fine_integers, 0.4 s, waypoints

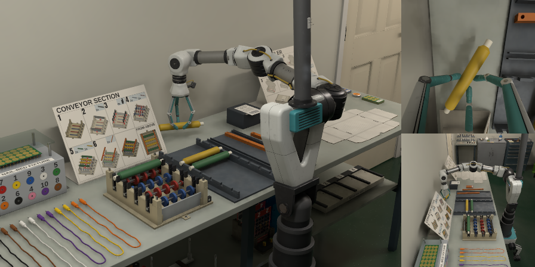R 752 -113 58, 0 0 -100, -89 46 0, 31, tips 0 -26 199, 15 12 198, -16 12 198. Base. Camera -1076 1393 1033, 69 -61 -39, -66 -75 1
75189,-11278,5786,-16327,26839,-18,3118,0,-2644,19922,1526,1211,19788,-1592,1220,19796,0,0,0

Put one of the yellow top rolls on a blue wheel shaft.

75189,-11278,13786,-16208,26883,-35,1648,0,-1793,19729,1126,667,19618,-1200,690,19691,-9,3,1
